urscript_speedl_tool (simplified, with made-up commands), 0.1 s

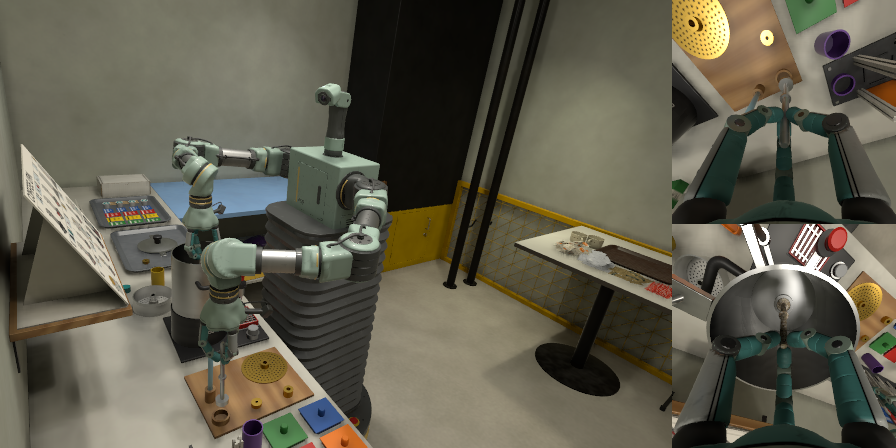R -324 541 1067, 0 100 0, 60 0 -80, 9, tips 0 -13 144, 11 6 142, -10 6 142. L -178 620 747, 0 100 0, 65 0 -76, 4, tips 0 11 145, 8 -4 146, -9 -5 146. Base. Camera 1573, 4 35 94, 99 -12 0

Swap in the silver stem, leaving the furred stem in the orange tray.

right: speedl(in_tool([0.000, 0.000, 0.000, 0.00, 0.00, 0.00]), a=5)
right: rq_move(210)
right: set_thumb([0.000, -0.020, 0.013])
right: set_index([0.018, 0.011, 0.014])
right: set_middle([-0.021, 0.011, 0.014])
left: speedl(in_tool([0.000, 0.000, 0.000, 0.00, 0.00, 0.00]), a=5)
left: rq_move(255)
left: set_thumb([0.000, 0.000, 0.000])
left: set_index([0.000, 0.000, 0.000])
left: set_middle([0.000, 0.000, 0.000])
set_base([0.000, 0.000, 0.00])
